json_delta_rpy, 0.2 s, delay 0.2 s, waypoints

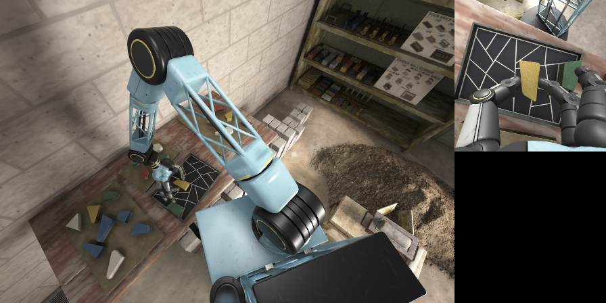R 437 305 99, -28 -33 -90, -76 65 0, 28, tips 0 -28 175, 30 95 176, 0 23 178, -30 97 176. Base. Camera 5 182 1024, 49 -17 -85, -32 -95 0

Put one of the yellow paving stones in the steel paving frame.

{"arm": {"position": {"x": -34.1, "y": 20.1, "z": -16.1}, "rotation": {"roll": -6.6, "pitch": 6.2, "yaw": 11.0}, "grip": 0.08, "thumb": {"thumb_x": 0.0, "thumb_y": 14.3, "thumb_z": -4.7}, "index": {"index_x": 0.0, "index_y": -0.1, "index_z": 0.1}, "middle": {"middle_x": 0.0, "middle_y": -22.0, "middle_z": -8.1}, "ring": {"ring_x": 0.0, "ring_y": 0.4, "ring_z": -0.2}}}
